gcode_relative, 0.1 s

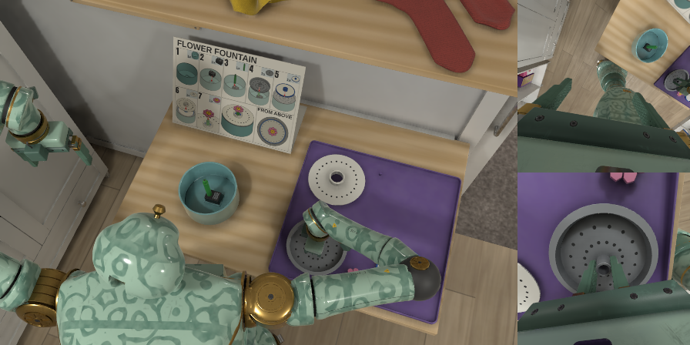R 289 -357 908, -1 0 -100, -95 31 1, 24. L 326 217 1367, 0 -1 -100, 2 -100 1, 110. Base. Camera -164 -280 2279, 45 6 -89, 3 -100 -6

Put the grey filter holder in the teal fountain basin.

T1 G91 G1 X1.2 Y2.7 Z11.0 A0.0 B0.0 C0.0 S14.3
